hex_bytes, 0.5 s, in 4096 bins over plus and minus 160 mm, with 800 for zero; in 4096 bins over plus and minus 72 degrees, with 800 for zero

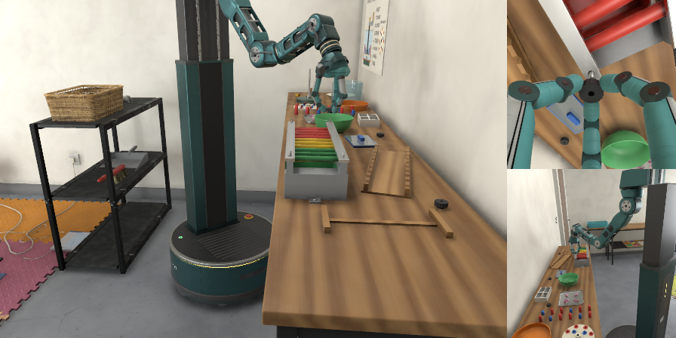R 231 210 1150, 0 100 0, -46 0 89, 22, tips 0 -19 152, 16 9 152, -17 10 152. Base. Camera 355, 0 33 94, 100 1 0

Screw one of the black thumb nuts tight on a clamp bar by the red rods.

80580085D800800800F4A800800800800800800800800800800800800
